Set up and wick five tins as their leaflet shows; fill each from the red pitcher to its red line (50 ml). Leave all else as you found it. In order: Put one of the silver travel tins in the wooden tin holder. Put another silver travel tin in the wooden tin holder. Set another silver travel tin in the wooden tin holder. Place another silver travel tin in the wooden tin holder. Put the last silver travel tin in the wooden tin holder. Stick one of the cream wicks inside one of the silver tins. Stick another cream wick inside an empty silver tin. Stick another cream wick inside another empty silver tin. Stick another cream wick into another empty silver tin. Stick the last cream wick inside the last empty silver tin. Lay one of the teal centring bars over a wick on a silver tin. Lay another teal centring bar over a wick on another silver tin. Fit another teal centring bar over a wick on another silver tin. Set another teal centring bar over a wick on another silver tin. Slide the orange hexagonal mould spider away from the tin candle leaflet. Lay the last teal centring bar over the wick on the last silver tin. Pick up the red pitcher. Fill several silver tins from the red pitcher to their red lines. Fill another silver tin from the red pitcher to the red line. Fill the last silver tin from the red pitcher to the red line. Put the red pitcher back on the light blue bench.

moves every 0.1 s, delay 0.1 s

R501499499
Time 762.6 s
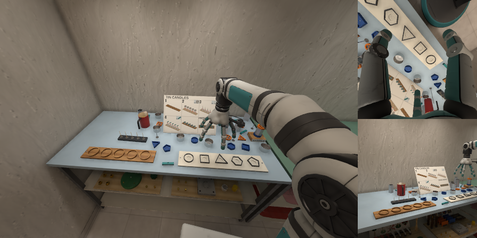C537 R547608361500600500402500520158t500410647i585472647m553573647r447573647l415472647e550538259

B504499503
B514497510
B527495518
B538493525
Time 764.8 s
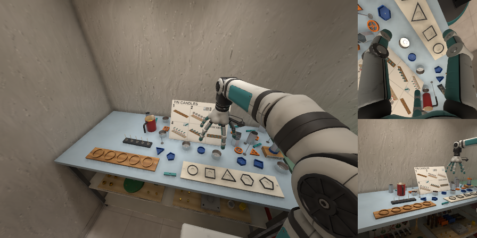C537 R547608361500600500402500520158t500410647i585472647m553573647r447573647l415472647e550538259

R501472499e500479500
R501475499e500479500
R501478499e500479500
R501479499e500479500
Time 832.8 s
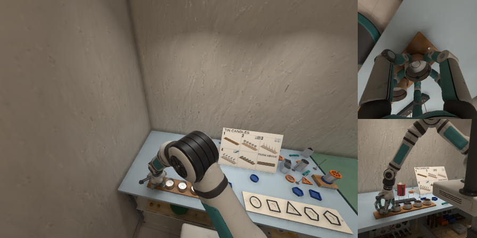C537 R463708351490598518541488590053t500465646i534489646m521528647r481527646l467489646e509564294

Rr499501500
Rt500500499i500500499m500500499l499499500
Rt500499500m500500499r499501500l498499501
Rt500495500i504498500m503504500r497504500l493498501
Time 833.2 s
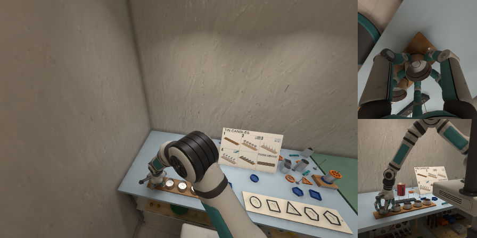C537 R463708351490598518541488590057t500464646i536489646m522530647r480529646l466489646e509564294

Rt500491501i508497500m505507500r495507500l489496501
Ri508497500r495506500l487495501
Ri504499500m502503500l487495501
Rl497499500
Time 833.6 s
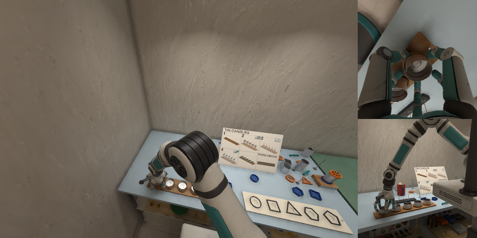C537 R463709351490598518541488590072t500456647i543486646m527536646r475535646l457486647e509565294

Rr499501500l502501500
hold
hold
R501491499
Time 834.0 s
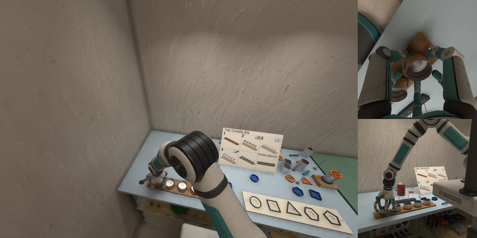C537 R463709351489598518541488590074t500455647i543486646m527536646r474536646l457486647e509565294

R501483499
R501479499
R501480499
R500487499
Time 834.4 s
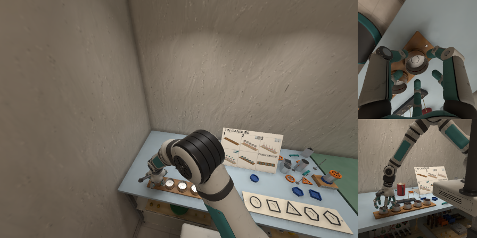C537 R463703351489598518541488590074t500455647i543486646m527536646r474536646l457486647e511561292

R501495498
hold
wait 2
Rt500493502i511497503m504505502r496505502l491497502
Rt500482504i532489502m512517504r488516504l471491502
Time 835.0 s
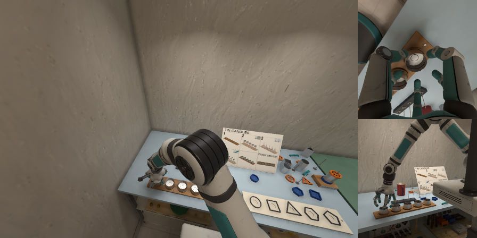C537 R463700351489598518541488590075t500455647i543486646m527537647r474536646l457486647e512560290

Rt500468502i551483494m518525502r479529502l452484496
Rt500467499i554482483m521530498r479529499l448483486
Rt500475496i534489485m515521496r485520496l459487481
Rt500486497r493510497
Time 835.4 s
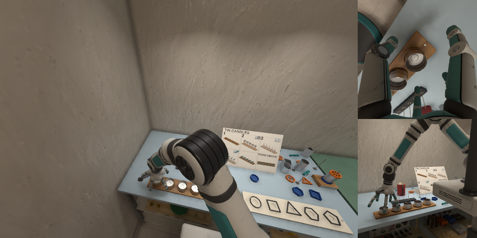C537 R463700351489598518541488590147t500419649i599468640m547565649r452566649l405469642e512560290

Ri510497492l488496491
hold
Rm501501500
Rt500503499m499499499r499501498
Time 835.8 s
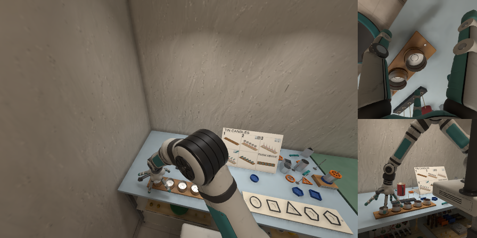C537 R463700351489598518541488590158t500410647i611464631m552572647r447572647l388464630e512560290

Rt500511503m492489504r507491503
Rt500523506m491488504r509488504
Rt500523506m491488504r509488504
Rt500523504m491488503r509488503
Rt500524501m491488502r509488502
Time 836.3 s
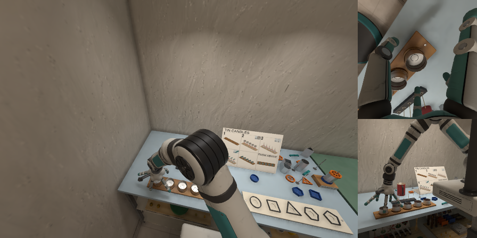C537 R463700351489598518541488590132t500431652i613463629m544561650r455562650l387463629e512560290

Rt500524500m491488502r509488502
Rt500523498m491488501r509488501
Rt500523496m491488500r509488500
Rt500518494m491488499r509488499
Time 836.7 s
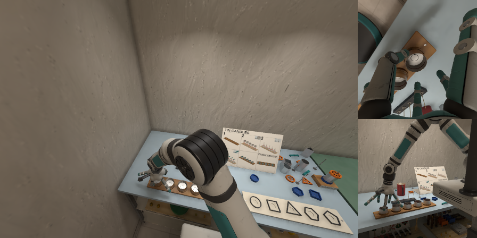C537 R463700351489598518541488590089t500460653i613463629m534547653r465548653l387463629e512560290

Rt500512495m492488499r508488499
Rm492488498r508488498
Rm492488497r508488497
R501497500t500489499m500500494r500500494
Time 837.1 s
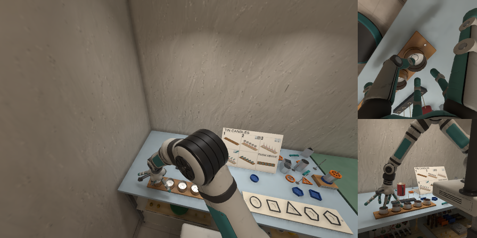C537 R463700351489598518541488590053t500479647i613463629m523532652r476533651l387463629e512560290

R502490501t500482494m502503490r499502490
R506483504t500488490m501502488r500501488
R518483513498498499500t500498487m498497487r503496487
R530487524496497497500t500506492m496494492r505493492
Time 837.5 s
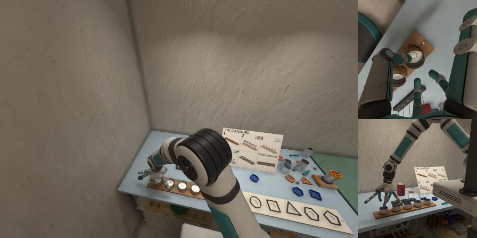C537 R464697351489598518541488590055t500466643i613463629m521529643r478530643l387463629e514558289

R537491531495497497500t500508496m495492496r505492496
R540494533495497497500m494492499r506492499
R541495533495497496500t500504499m494492499r506491499
R540495533495497496500t500503499m496495499r503495499
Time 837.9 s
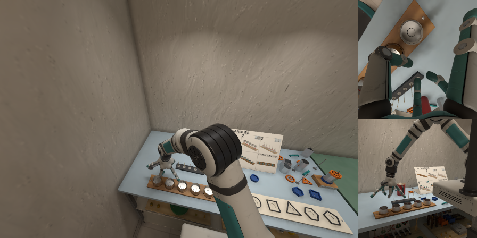C537 R479692364493599510536493593037t500473633i613463629m516521633r485521633l387463629e521558295

R537498531495498496500t500503500m497496500r503496500
R534501528496498496500t500504500m497496500r503497500
R526507520497498497500t500506500
R517512513498498498500
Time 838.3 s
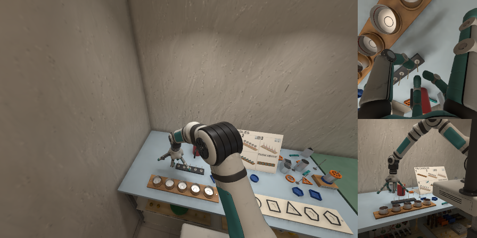C537 R495692378498600502532499595025t500477633i613463629m511515633r489515633l387463629e527563304

R508511506t500505500
R502507501500500499500t500500499m499499499r501499499
R501503498t500502498i498501501m498497498r502497498l502501502
Rt500499500i500500499m499500500r499500500l501500500
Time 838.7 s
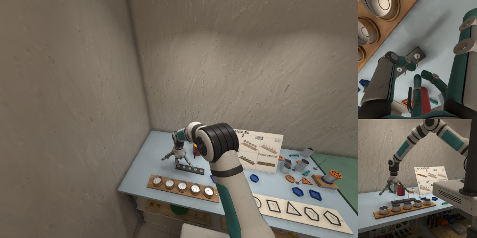C537 R500697381500600500530500595018t500482632i613463629m510513633r491513632l387463629e527568308

Rt500502499i499500500m499499499r500499499l501500501
Rt500504498i497501503m498498498r502498498l505501504
Rt500506497m498496497r503496497l506502505
Rt500504498i494502505m498497498r502497498l506502505
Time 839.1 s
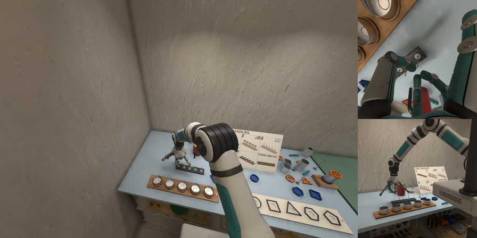C537 R500697381500600500531500595014t500484631i611464630m508511631r491512631l389464631e527568308

Rt500498503i503499497m502503502r498502502l495499496
hold
R500499499i505498496r498503503
R500503499
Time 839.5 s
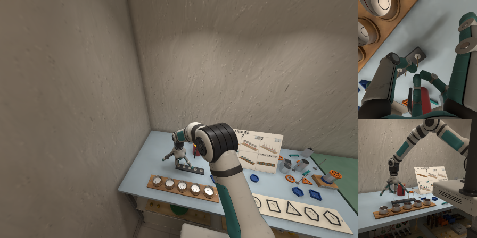C537 R500697381500600500531500595013t500485631i610464631m508511631r491511631l389464631e527568308

R500508499
R500512499
R500513499
R501509499
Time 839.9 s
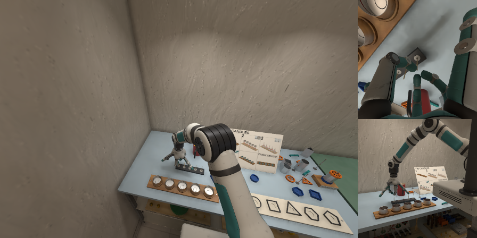C537 R499700381500600500531500595016t500484632i613463629m509513632r490512633l387464629e527570310

R501505499
R501502499
hold
hold
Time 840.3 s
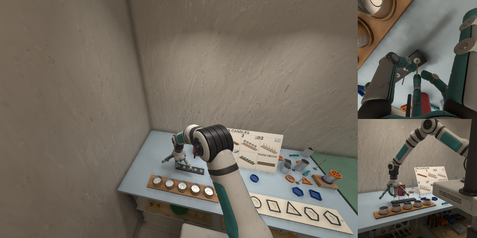C537 R500704381500600500531500595016t500484632i613463629m509513632r490512633l387464629e526572311

Rt500501501m499499501r501499500
Rt500505501m498497501r503496500
Rt500505500m497496500
Rt500506500m497496500r503496500
Rt500506500m497495500r504496500
